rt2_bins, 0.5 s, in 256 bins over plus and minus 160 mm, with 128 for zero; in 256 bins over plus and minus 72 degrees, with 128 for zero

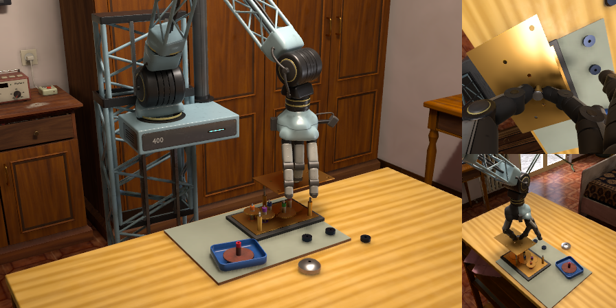R 662 132 132, -5 3 -100, 91 -41 -5, 10, tips 0 -19 174, 30 95 176, 0 14 176, -30 97 176. Camera 1799 -636 699, -83 43 -35, 46 89 -1

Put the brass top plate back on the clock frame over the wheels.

0 134 87 122 127 128 128 255 128 128 128 128 128 128 128 128 128 128 128 128
